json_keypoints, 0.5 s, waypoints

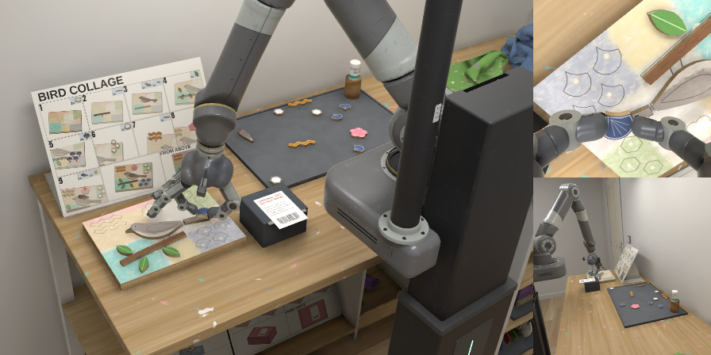R 396 304 67, 9 10 -99, 68 72 13, 21, tips 0 -25 158, 30 105 171, 0 19 160, -30 110 169. Base. Camera -720 960 1136, 64 -48 -60, -58 -81 3
{"arm": {"points": [385.4, 292.7, 186.0, 382.6, 289.5, 64.4, 410.1, 318.8, 69.8], "thumb": [0.0, -25.2, 157.9], "index": [30.3, 105.1, 171.1], "middle": [0.0, 18.7, 160.0], "ring": [-30.3, 110.1, 168.8]}, "base": [0.0, 0.0, 0.000]}

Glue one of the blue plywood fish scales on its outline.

{"arm": {"points": [373.3, 297.8, 163.9, 375.7, 299.5, 43.2, 395.0, 316.3, 46.6], "thumb": [0.0, -22.4, 156.8], "index": [30.3, 105.0, 171.2], "middle": [0.0, 15.4, 158.7], "ring": [-30.3, 114.3, 165.6]}, "base": [0.2, 0.0, 0.000]}
